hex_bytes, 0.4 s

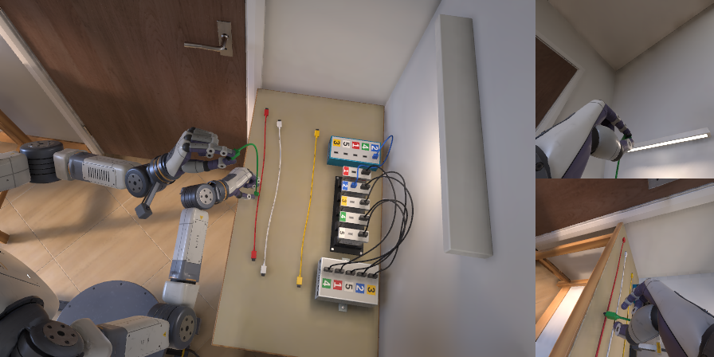R 3 1153 468, 63 77 -11, 31 -13 94, 13, tips 15 27 125, 16 67 126, 6 43 74, -10 40 66, -22 39 60. L -48 723 365, 99 -7 -8, 5 95 -30, 0, tips 15 -37 124, 16 -56 126, 7 -45 62, -10 -44 56, -22 -42 51. Base. Camera 2000, 4 91 40, 100 -4 0

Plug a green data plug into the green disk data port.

7F57FD8707F780F7F8EFA8028377EE8017BE7EF8008008008008007F380A8007F2800800800800800800FFF800800800800800800800800800800800800800800800800800800
